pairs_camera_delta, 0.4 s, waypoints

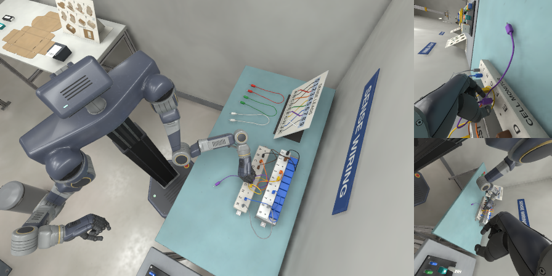R -390 358 856, 56 63 54, 58 -76 29, 14, tips 15 26 124, 15 68 125, 6 43 74, -10 40 66, -22 39 59. L 232 206 1157, 66 59 47, 49 -81 33, 11, tips 15 -28 125, 15 -65 126, 6 -43 72, -10 -41 65, -22 -40 59. Base. Camera 1222, -12 -43 -89

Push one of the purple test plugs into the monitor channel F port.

R: position x=+0 y=+0 z=+0 grip=-1 thumb thumb_x=+0 thumb_y=+0 thumb_z=+0 index index_x=+0 index_y=+0 index_z=+0 middle middle_x=+0 middle_y=+0 middle_z=+0 ring ring_x=+0 ring_y=+0 ring_z=+0 little little_x=+0 little_y=+0 little_z=+0 | L: position x=+0 y=-7 z=-12 rotation rx=-1.5 ry=+3.1 rz=-1.2 thumb thumb_x=+0 thumb_y=+0 thumb_z=+0 index index_x=+0 index_y=+0 index_z=+0 middle middle_x=+0 middle_y=+0 middle_z=+1 ring ring_x=+0 ring_y=+0 ring_z=+1 little little_x=+0 little_y=+0 little_z=+1 | base forward=+0 left=+0 turn_left=+0.0
